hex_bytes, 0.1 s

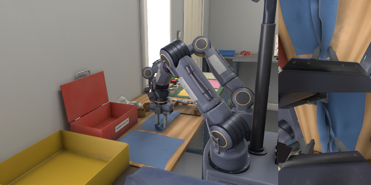R 129 495 1345, 39 90 -21, -80 44 41, 70. L 95 536 1223, 0 100 0, 89 0 -46, 28. Camera 560, -1 28 96, 100 4 0

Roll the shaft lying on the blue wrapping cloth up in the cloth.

7BF7FA7FB7738017FE57D800800800800800800BDE
